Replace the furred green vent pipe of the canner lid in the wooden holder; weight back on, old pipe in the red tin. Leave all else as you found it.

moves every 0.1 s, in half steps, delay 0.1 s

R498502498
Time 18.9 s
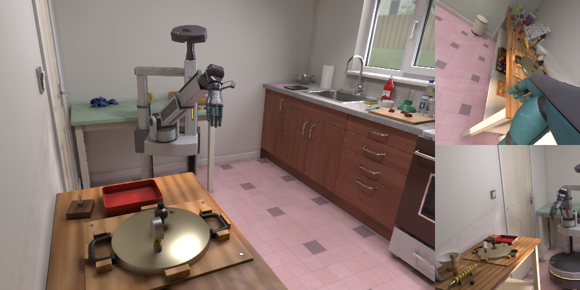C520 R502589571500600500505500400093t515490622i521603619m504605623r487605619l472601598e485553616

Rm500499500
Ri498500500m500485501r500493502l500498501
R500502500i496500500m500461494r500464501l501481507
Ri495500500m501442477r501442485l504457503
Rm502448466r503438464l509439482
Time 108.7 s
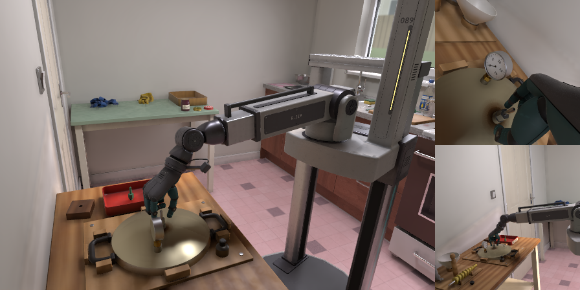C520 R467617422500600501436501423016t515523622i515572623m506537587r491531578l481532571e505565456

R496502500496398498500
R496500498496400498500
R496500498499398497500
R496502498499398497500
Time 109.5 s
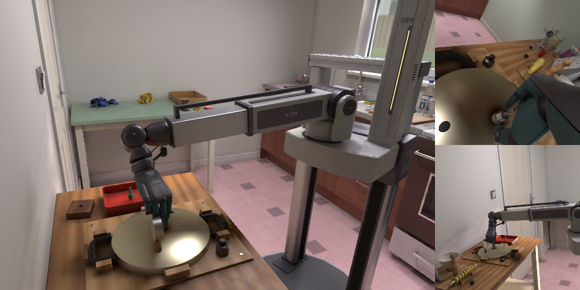C520 R466617422499600499573500432016t515523622i515572623m506537587r491531578l481532571e468565450

R498502499501472498500
hold
hold
R500504500501502498500i500498500
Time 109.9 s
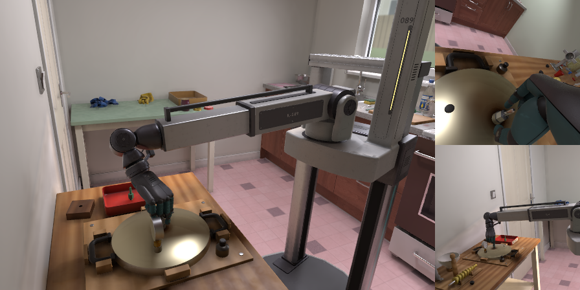C520 R466617422500600500586500449016t515523622i515572623m506537587r491531578l481532571e463566444

R500504500501504498500t500504500i500494499
R500504500500506500500t500507500i500491499
R500504500500506500500t500510500i501490498
R500502500500504500500t500511500i501493499
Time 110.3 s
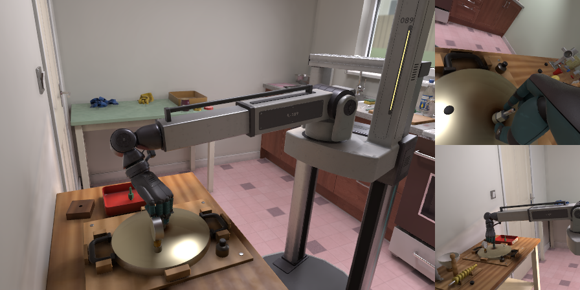C520 R466618422500600500584500446008t515527622i515565622m506537587r491531578l481532571e463566444

R500502500500504500500t500503499i500499500r500500499l501500500
R500502500500508500500t502518492i503482495m500499497r500499497l501500497
R500502500500516500500t505534478i507462481m500498496r500499496l502499496
R499502502500536500500t508544467i511452468m500498496r500499496
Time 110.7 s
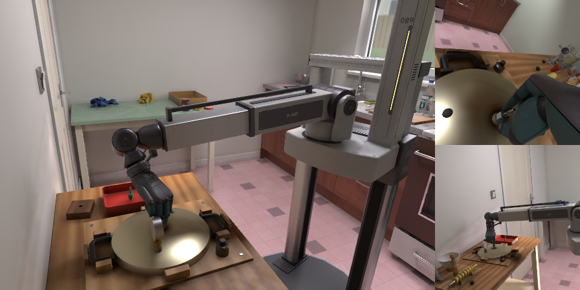C520 R466618422500600500581500441000t515535620i516561622m506536585r491531577l482532569e463566445

R499502502500558500500t508542468m500498496r500499496l502500496
R499502502500580500500t509544467i511451466m500498496r500499496l502500496
R500500500500598500500m500499496r500499496
R503502499501606503500t509542469m500499496r500499496l501499496
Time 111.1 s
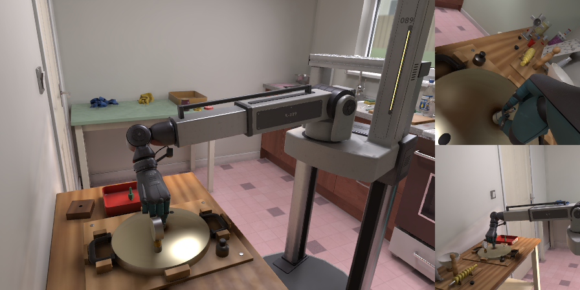C520 R466618422501600500543500410000t514538619i516562622m506534581r492530573l483531564e471566453

R501502498501608503500t510542468m500499496r500499496l500499496
R501502498502608501500m500499496r500499496
R500502500502608501500m500499496r500499496l500500497
R500502500501606503500m501499496r500499496
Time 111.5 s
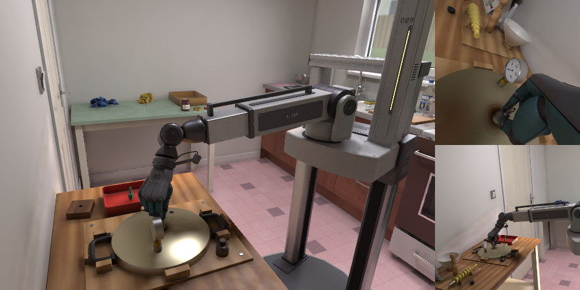C520 R466618422501600500474501404000t515538620i516562622m506533576r492529569l483530560e492566460

R501502498501604503500m501499496r500500496
R501502498502602501500
R501502498502602501500m500500497l501501499
R499502497504590502500
